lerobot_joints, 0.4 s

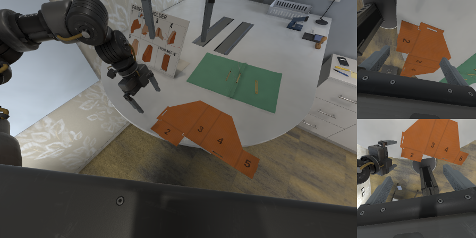R joints 141 -11 -107 71 -84 56 167, 455 47 1464, 0 0 -100, 0 -100 0, 110. L joints 98 39 -90 116 -73 16 58, 463 163 1211, -7 -34 -94, 92 -37 7, 110. Torso joints 938. Base. Head 6 57. Camera 119 8 1620, 54 6 -84, 11 -99 0
{"right_j1.pos": 141.4, "right_j2.pos": -11.4, "right_j3.pos": -106.8, "right_j4.pos": 70.8, "right_j5.pos": -84.1, "right_j6.pos": 56.2, "right_j7.pos": 167.3, "right_grip.pos": 100, "left_j1.pos": 98.3, "left_j2.pos": 39.1, "left_j3.pos": -90.2, "left_j4.pos": 116.2, "left_j5.pos": -72.6, "left_j6.pos": 15.7, "left_j7.pos": 58.3, "left_grip.pos": 100, "t1.pos": 937.8, "forward.pos": 0.0, "left.pos": 0.0, "turn_left.pos": 0.0, "pan.pos": 6.2, "tilt.pos": 57.2}

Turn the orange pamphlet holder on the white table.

{"right_j1.pos": 141.0, "right_j2.pos": -11.3, "right_j3.pos": -106.3, "right_j4.pos": 71.2, "right_j5.pos": -83.9, "right_j6.pos": 55.7, "right_j7.pos": 167.9, "right_grip.pos": 100, "left_j1.pos": 98.2, "left_j2.pos": 22.3, "left_j3.pos": -108.0, "left_j4.pos": 102.8, "left_j5.pos": -70.0, "left_j6.pos": 5.7, "left_j7.pos": 52.2, "left_grip.pos": 100, "t1.pos": 940.2, "forward.pos": 0.0, "left.pos": 0.0, "turn_left.pos": 0.0, "pan.pos": 6.3, "tilt.pos": 57.1}
